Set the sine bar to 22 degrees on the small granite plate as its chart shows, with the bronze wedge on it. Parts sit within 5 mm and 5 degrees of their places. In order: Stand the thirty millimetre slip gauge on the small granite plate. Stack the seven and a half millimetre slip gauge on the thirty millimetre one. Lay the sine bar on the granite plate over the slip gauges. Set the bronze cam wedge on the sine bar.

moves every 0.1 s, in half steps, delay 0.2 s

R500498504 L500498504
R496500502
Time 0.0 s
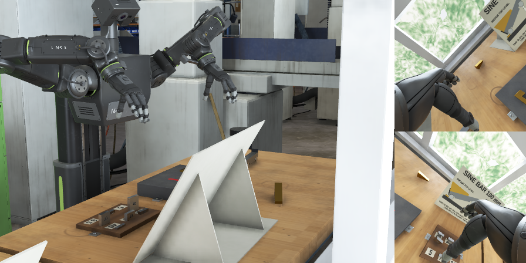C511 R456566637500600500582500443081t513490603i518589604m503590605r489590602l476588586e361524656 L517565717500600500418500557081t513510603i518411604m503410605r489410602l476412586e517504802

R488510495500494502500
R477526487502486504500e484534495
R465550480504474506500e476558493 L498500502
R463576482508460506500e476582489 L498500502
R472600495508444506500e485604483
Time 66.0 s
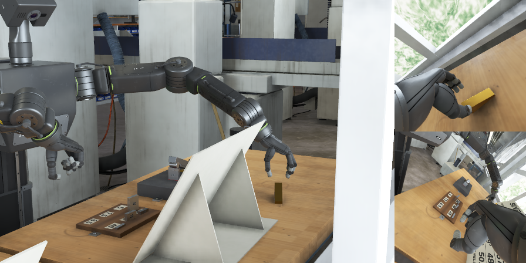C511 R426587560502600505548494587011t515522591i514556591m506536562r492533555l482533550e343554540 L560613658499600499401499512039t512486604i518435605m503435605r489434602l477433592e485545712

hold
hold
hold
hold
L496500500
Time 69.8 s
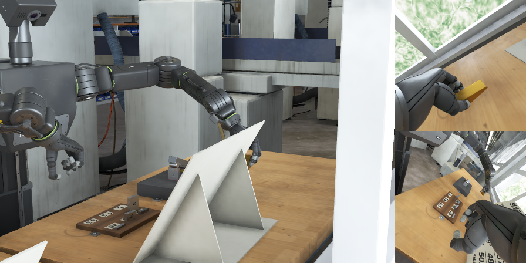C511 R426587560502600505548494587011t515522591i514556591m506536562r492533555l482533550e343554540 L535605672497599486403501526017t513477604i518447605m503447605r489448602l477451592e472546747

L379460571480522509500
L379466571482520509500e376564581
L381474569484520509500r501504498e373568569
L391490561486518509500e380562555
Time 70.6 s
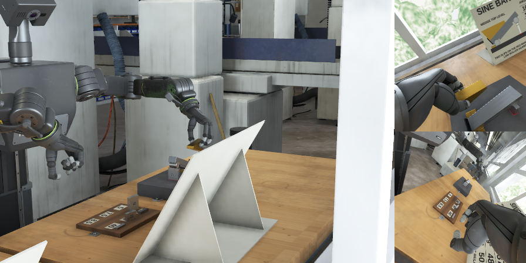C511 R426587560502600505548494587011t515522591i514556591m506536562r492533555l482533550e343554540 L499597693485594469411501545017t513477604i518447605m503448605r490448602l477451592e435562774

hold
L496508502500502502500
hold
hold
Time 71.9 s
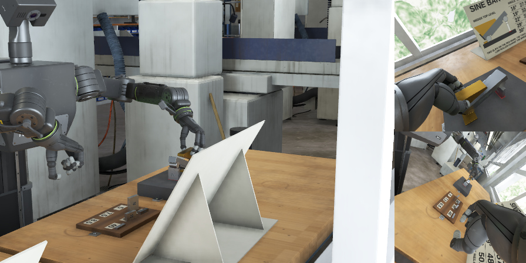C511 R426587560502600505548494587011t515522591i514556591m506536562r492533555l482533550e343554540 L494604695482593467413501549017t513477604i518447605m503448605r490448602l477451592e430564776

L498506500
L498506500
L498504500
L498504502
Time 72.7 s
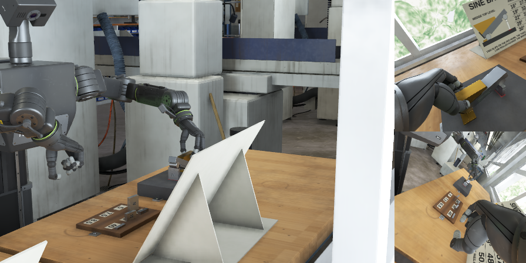C511 R426587560502600505548494587011t515522591i514556591m506536562r492533555l482533550e343554540 L493607695482593467413501549017t513477604i518447605m503448605r490448602l477451592e430564776

hold
L498496500
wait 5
L498500500t500487496i499507498m500503499r500502499
Lt500499500i500501500m500501500r500501500
Lt500501500i500499500m500499500r500499500l500499500
Lt500501500i500498500m500498500r500498500l500498500
Lt500501500i500498500m500497500r500497500l500497500
Lt500502500i500497500m500497500r500497500l500496500
Lt500507500i500493500m500492500r500491500l500490500
Lt500505500i500493500l500490500
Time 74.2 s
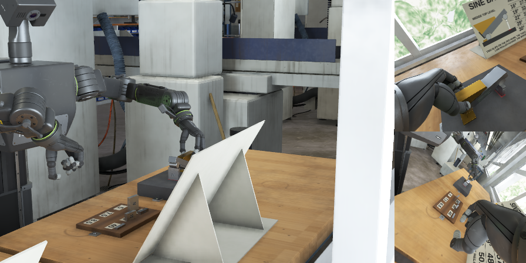C511 R426587560502600505548494587011t515522591i514556591m506536562r492533555l482533550e343554540 L493607695482593467413501549022t513479605i518445605m503445605r490446602l477449592e430563776

Ll500491500
Ll500494500
Li499499500
hold
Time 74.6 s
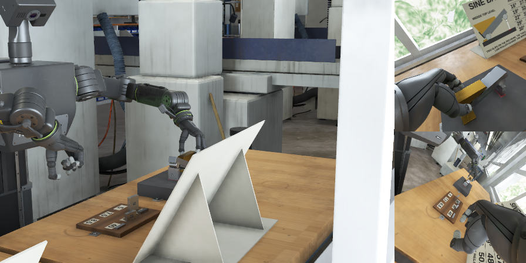C511 R426587560502600505548494587011t515522591i514556591m506536562r492533555l482533550e343554540 L493607695482593467413501549034t513484605i518438606m503438605r490438602l477439592e430563776

L498492504t500499500
L500480508
L504460510500502498500
L504436510502502498500
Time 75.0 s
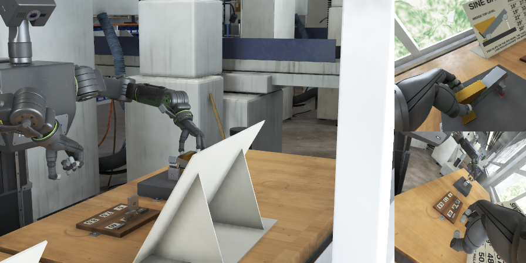C511 R426587560502600505548494587011t515522591i514556591m506536562r492533555l482533550e343554540 L493606695482593467413501549035t513484605i517437606m503438605r490437602l477436592e430563776

L502416506506504496500
L498404500510508494500e520492495
L494402494514510491500e530488491
L492410490514510491500e534490489
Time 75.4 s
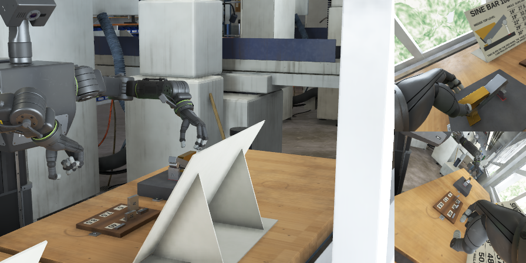C511 R426587560502600505548494587011t515522591i514556591m506536562r492533555l482533550e343554540 L494597696483594469414501550034t513484605i517437606m503438605r490437602l477435592e430563776

L492424490512508493500
L492442492508506494500
L494458496506504496500
hold
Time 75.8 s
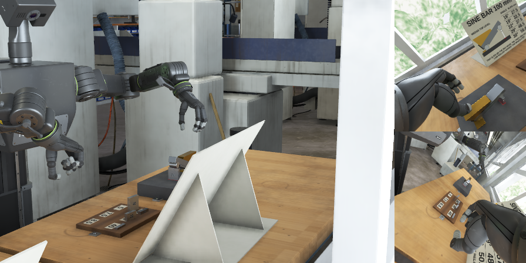C511 R426587560502600505548494587011t515522591i514556591m506536562r492533555l482533550e343554540 L494583695486596477416501555034t513484605i517437606m503438605r490437602l477435592e434561775

hold
hold
L498498500
hold
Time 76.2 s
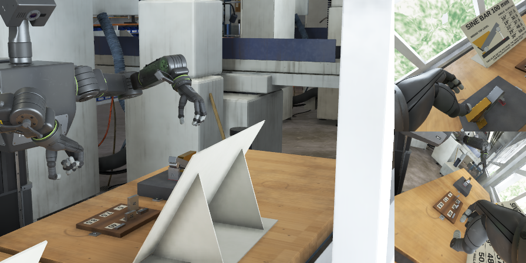C511 R426587560502600505548494587011t515522591i514556591m506536562r492533555l482533550e343554540 L493579695487597479417501556034t513484605i517437606m503438605r490437602l477435592e436560774

hold
hold
hold
hold
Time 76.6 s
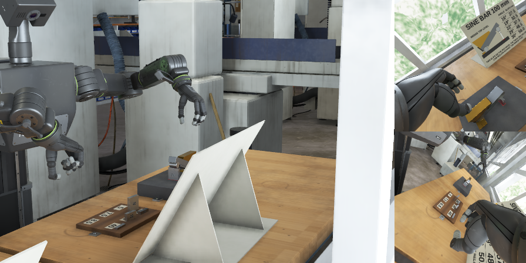C511 R426587560502600505548494587011t515522591i514556591m506536562r492533555l482533550e343554540 L493579694487597479417501556034t513484605i517437606m503438605r490437602l477435592e436560774

hold
hold
hold
hold
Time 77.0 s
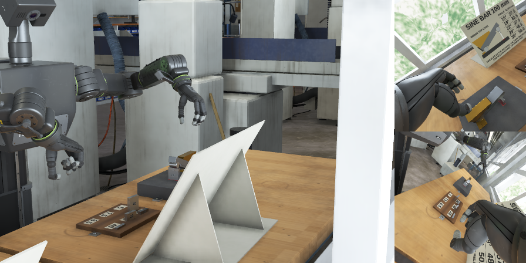C511 R426587560502600505548494587011t515522591i514556591m506536562r492533555l482533550e343554540 L493579694487597479417501556034t513484605i517437606m503438605r490437602l477435592e436560774

done
